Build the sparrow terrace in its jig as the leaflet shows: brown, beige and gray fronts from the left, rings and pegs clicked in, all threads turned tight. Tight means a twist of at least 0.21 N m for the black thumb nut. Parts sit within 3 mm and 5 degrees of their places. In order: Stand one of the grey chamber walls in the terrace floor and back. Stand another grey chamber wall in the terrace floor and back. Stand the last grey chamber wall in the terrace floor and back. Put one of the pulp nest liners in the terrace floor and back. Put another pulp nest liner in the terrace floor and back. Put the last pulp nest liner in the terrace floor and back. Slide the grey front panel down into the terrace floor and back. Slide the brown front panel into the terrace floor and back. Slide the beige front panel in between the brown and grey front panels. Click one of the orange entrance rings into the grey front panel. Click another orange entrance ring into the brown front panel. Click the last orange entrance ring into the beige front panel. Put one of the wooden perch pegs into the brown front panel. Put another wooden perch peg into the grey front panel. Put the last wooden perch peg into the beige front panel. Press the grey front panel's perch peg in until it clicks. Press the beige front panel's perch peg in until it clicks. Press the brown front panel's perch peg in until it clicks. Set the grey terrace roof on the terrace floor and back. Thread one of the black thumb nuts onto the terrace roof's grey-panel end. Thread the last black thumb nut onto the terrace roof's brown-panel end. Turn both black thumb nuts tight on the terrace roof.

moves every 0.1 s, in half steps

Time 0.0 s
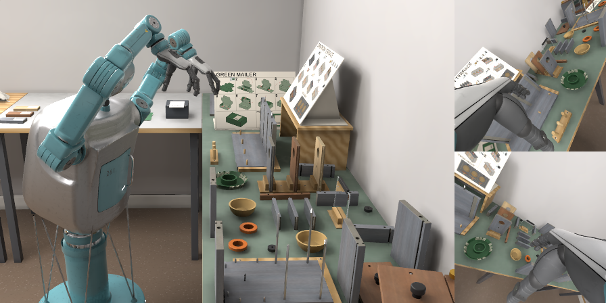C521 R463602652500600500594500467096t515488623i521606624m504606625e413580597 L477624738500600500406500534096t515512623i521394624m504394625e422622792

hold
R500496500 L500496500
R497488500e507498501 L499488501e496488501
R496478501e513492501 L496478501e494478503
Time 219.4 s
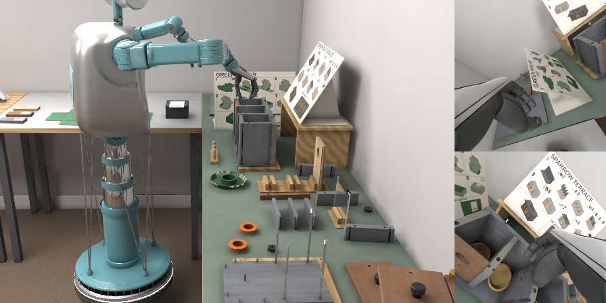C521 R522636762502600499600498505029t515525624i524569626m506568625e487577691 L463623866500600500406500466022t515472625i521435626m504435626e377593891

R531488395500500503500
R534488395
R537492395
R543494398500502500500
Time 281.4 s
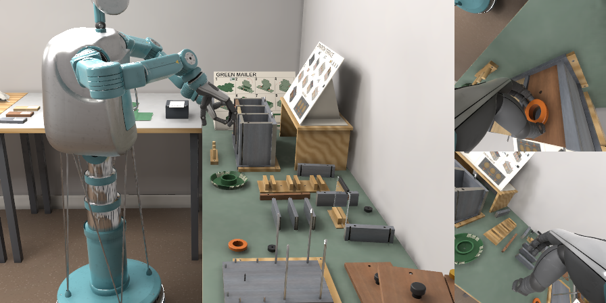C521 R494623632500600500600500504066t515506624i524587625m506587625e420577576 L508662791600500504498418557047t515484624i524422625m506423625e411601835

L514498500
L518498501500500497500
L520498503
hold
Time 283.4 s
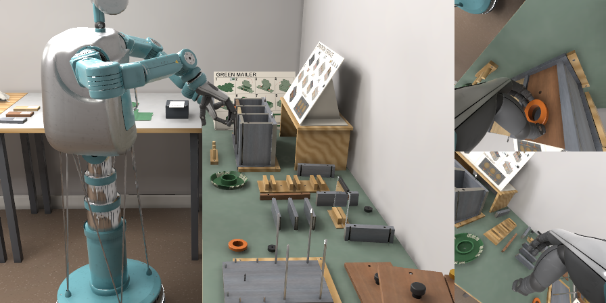C521 R493623632500600500600500504066t515506624i524587625m506587625e420577576 L509662790600501502499418557047t515486624i523423625m506424624e412601834

hold
hold
L510496504
L500496503
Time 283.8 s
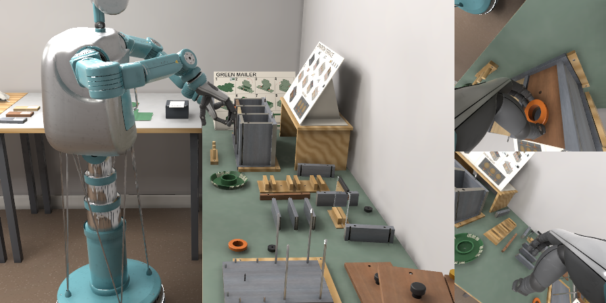C521 R493623632500600501600500504066t515506624i524587625m506587625e420577576 L509662790600501502499418557047t515486624i523423625m506424625e412600834

L494496503
L484498501
L477500500
L477500500
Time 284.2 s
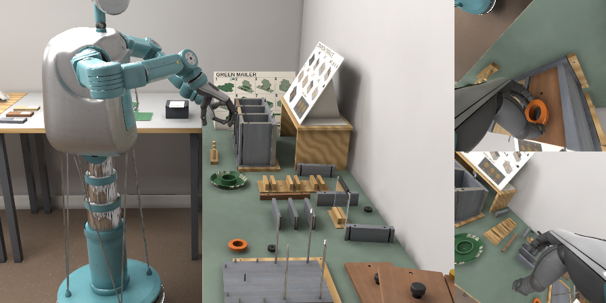C521 R494623632500600500600500504066t515506624i524587625m506587625e420577576 L506662791600500503498418557047t515485624i524423625m506424625e409600835

L487500499m500514495
hold
hold
hold
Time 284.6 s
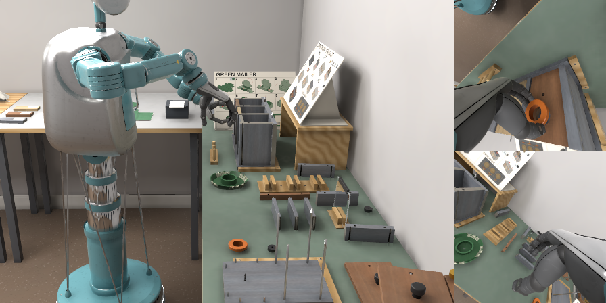C521 R494623632500600500600500504066t515506624i524587625m506587625e420577576 L504662790600500503498418557047t515485624i524423625m506424625e408600836

L508500503
L517498506499500499500
L516498501
L511502497
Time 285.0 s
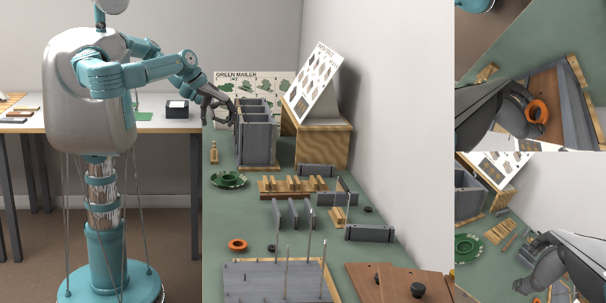C521 R494623632500600500600500504066t515506624i524587625m506587625e420577576 L507662791600499503497418557047t515485624i524423625m506424625e409601835

R500500500 L508502494
L507502496e513496496
L507500499
L508500500
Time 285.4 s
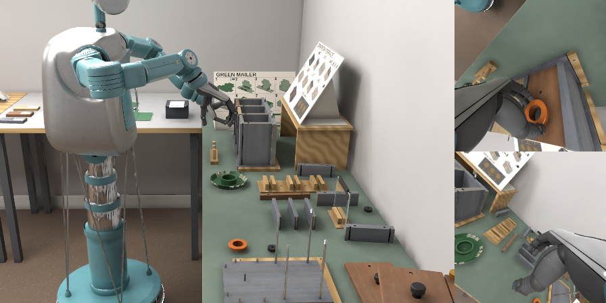C521 R494623632500600500600500504066t515506624i524587625m506587625e420577576 L508662790600499503497418557047t515485624i524423625m506424625e411600835

L508502500
L510500501
L510500499
L511500500
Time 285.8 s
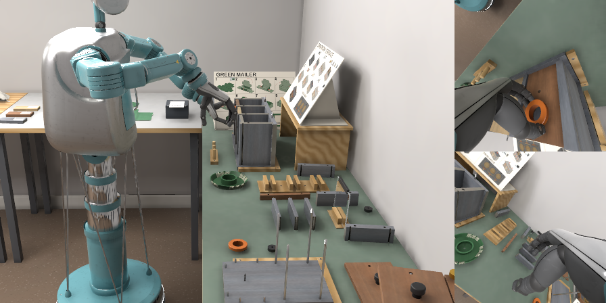C521 R494623632500600500600500504066t515506624i524587625m506587625e420577576 L509662790600499503497418557047t515486624i524423625m506424625e412601834

hold
hold
R511506523t500503500i500497500m500497500 Lt502477496i499510499m500510498
R520510551t500509500i500491500m500492500 Lt501492499i500503499m500503499
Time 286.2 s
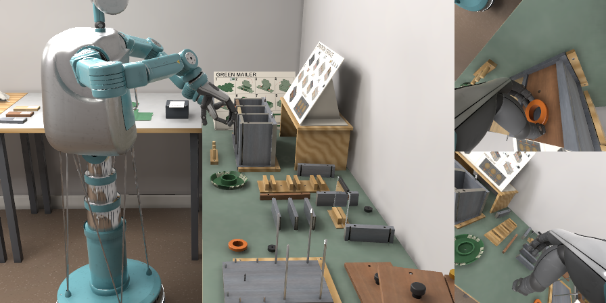C521 R495624635500600501600500504063t515507624i524585625m506585625e422577577 L510662790600499504497418557047t515486624i524423625m506424625e412601834

R527514575t500512500i500488500m500488500 L500498500500500500500t500501500i500499500m500499500
R531516588t500511500i500488500m500488500 L489498500t500501500m500499500
R534516593t500510500i500488500m500488500 L480500500t500502500i500498500m500498500
R531516596t500510500i500488500m501488500 L476500499t500502500i500498500m500498500
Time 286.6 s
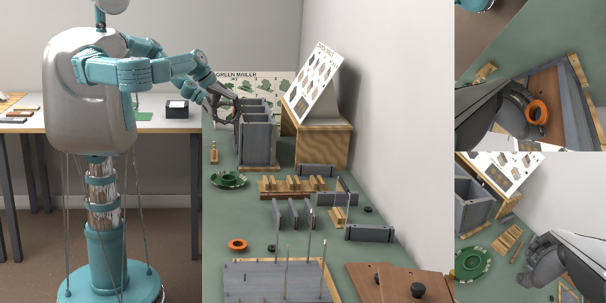C521 R501627654500600500600500504035t515521625i524570625m506571626e437575587 L507662790600499504497418557052t515489624i524421625m506422625e411600835

R530516598499500499500t500510500i500489500m501489500e576496574 L483500500t500505500i500494500m500494500
R532516598t500510500i500495500m500494500e571496579 L494500500t500504500
R534516596t500501499m500498499e564498584 Lt500502500
R531516596t500506498i499496499m499495498e556504585 Lt500499500i500499500m500498500
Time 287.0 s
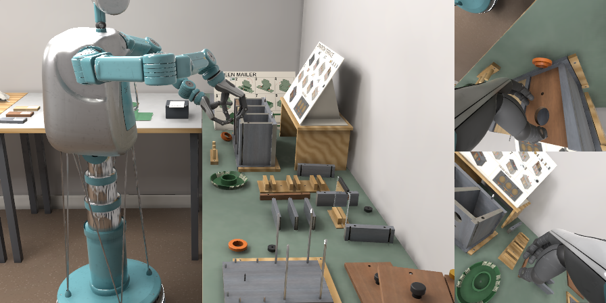C521 R507630672500600500600500504018t515530625i524563625m506563625e453575603 L506662790600499504497418557061t515492624i524416625m507417625e409600835

R531516596t500503500i500498500m500499500e551506591
R531518596t500505499i500498499m500498499e544508592
R532516598t501509498i500496499m500497499e537512593
R531516596t500499500i500501500m500501500e530512595
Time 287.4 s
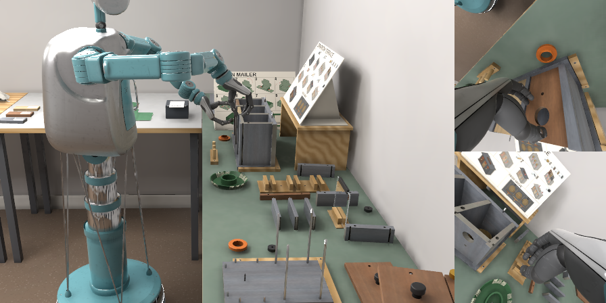C521 R514634695500600500600500504008t516536623i524559624m506559624e462576623 L506662790600499504497418557060t515491624i524415625m507416625e409600835

R531516596t500503500i500499500m500499500e522510599
R531518593t499496502i500503501m500503501
R525528576
R518542555
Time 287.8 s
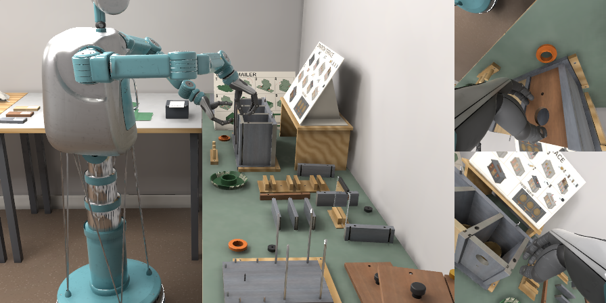C521 R520639713500600500600500504013t515533624i524561625m506561625e466580643 L506662790600499504497418557060t515491624i524415625m507416625e409600835

R511546528
R504542510
R500526500
R499508499500500500500
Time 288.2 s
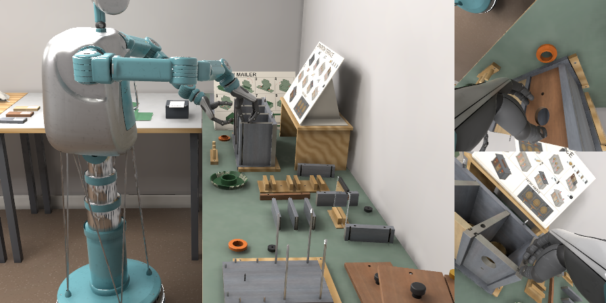C521 R521646715500600500600500504014t515533625i524561625m506562625e466585648 L506662790600499504497418557060t515491624i524415625m507416625e409600835

hold
hold
hold
R501472499t500494500i500505500m500505501 L473500499t500505500i500495500m500495500
R497446492t500489500i500511500m500511501 L443498500
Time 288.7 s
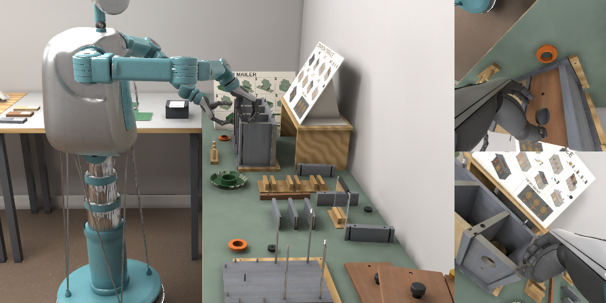C521 R521644715500600500600500504016t515532625i524562625m506563625e466584648 L504662790600499504497418557062t515492624i524415625m507415625e408600836

R486440460t500484500i500515500m500515500e499460451 L419482510497498500500
R476454425t500482500i500517500m500517500e493462414 L411466521494498500500
R469468401t500481500i500518500m500518500e486472395 L411456530492500500500
R466478395e478484390 L417452532489500500500
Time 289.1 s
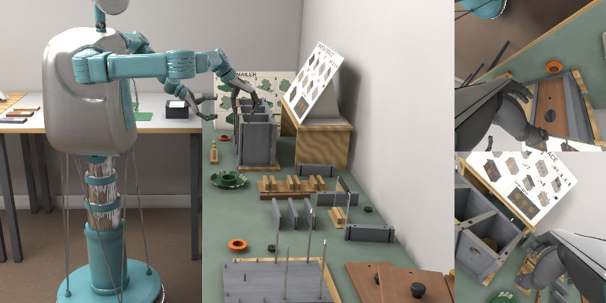C521 R517634702500600500600500504055t515512625i524582626m506582626e464577633 L486656794600500505497420560070t515495624i524411625m507411625e393592840

R465484394e470488394 L433458530492500500500
R466486392e462488397 L452470523494500500500
R466486392 L476484510
R466484392
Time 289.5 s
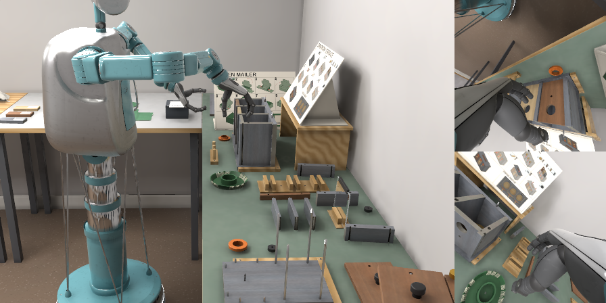C521 R510630679501600500600499504070t515504625i524589625m506589626e457575610 L475649799600500505497423564070t515496624i524411625m507411625e381583841

R466484392 L500500500
R468484394
R466484395e424496415
R465484394e418496424
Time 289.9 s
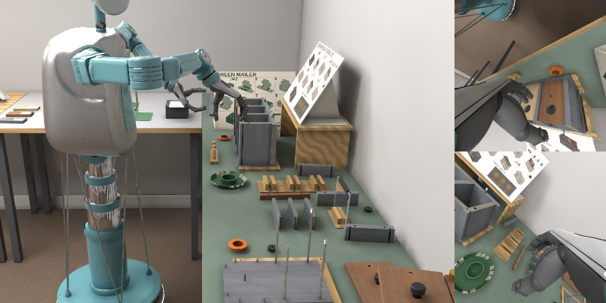C521 R502627657501600500600499504070t515504625i524589625m506589626e442575591 L475649799600500505497423564070t515496624i524411625m507411625e380583841

R466486395
R469486401
R475488418
R480490441
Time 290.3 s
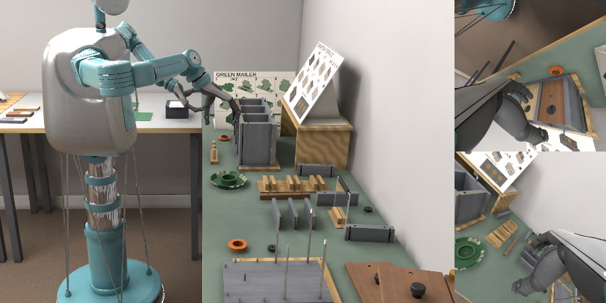C521 R496624636501600500600499505070t515504625i524589625m506589626e424577578 L475649799600500505497423564070t515496624i524411625m507411625e380583841

R489496469
hold
R501500499
hold
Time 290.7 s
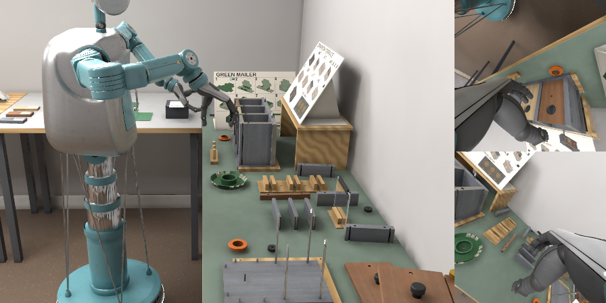C521 R494623632500600500600500504070t515504625i524589625m506589626e421578576 L475649799600500505497423564070t515496624i524411625m507411625e380583841

hold
hold
L501498499501502499500
L503498497506506497500
L504496496511510497500
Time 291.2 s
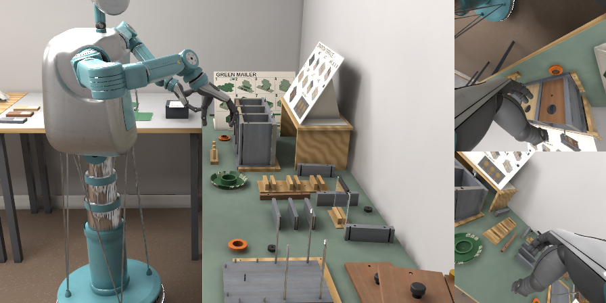C521 R494623632500600499600500504070t515504625i524589625m506589626e421578576 L475649798600499503498422563070t515496624i524411625m507411625e381584841

L506496494517512494500
L508494492520516492500
L510492490524522490500
L510490487528526489500
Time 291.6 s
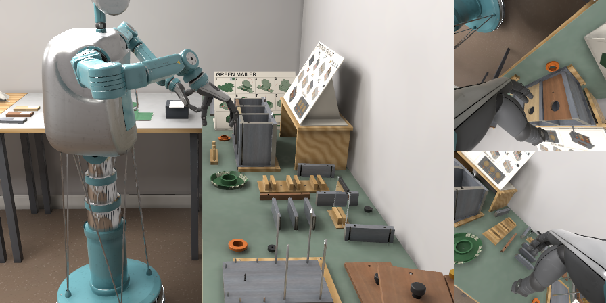C521 R495623632500600499600500504070t515504625i524589625m506589626e421578576 L477648796599494490500414551070t515496624i524411625m507411625e381584841

L510492484533528487500
L511490483537532483500
L510488482540536480500
L510488479542538477500
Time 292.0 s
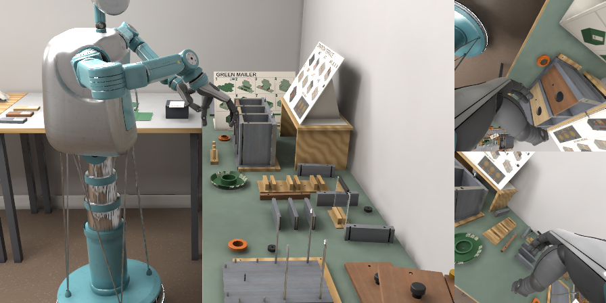C521 R495623632500600499600500504070t515504625i524589625m506589626e421578576 L479645792593489465498404527070t515496624i524411625m507411625e383584841

L509488477545542477500
L506490475548546475500
L504490476551548472500
L503488475551550469500
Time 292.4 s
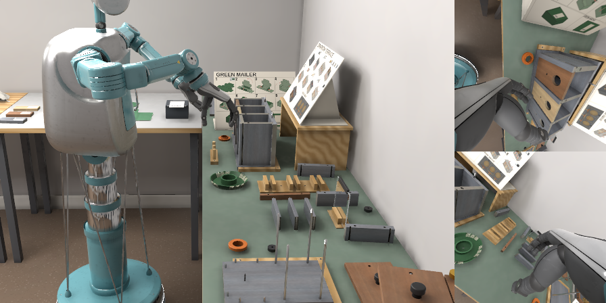C521 R494623632500600499600500504070t515504625i524589625m506589626e421578576 L479643785574491434483402495070t515496624i524411625m507411625e384585841

L499490476551554466500
L497492477552558465500
L493494479552560462500
L490498482554560460500
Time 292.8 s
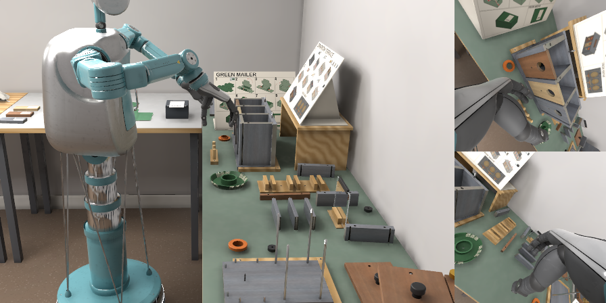C521 R494623632500600499600500504070t515504625i524589625m506589626e421578576 L478642780546504411457413474070t515496624i524411625m507411625e386586841

L489498486554562458500
L487500490554564458500
L486500494551564458500
L484502499550566456500
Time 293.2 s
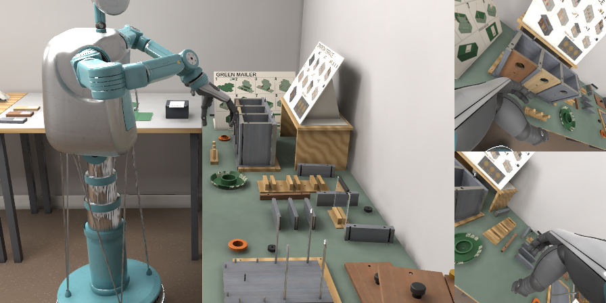C521 R495623632500600499600500504070t515504625i524589625m506589626e421578576 L473643777504536407419447476070t515496624i524411625m507411625e388587841

L483504503547566456500
L486502508544566456500
L487502513542566455500
L489502517541566456500
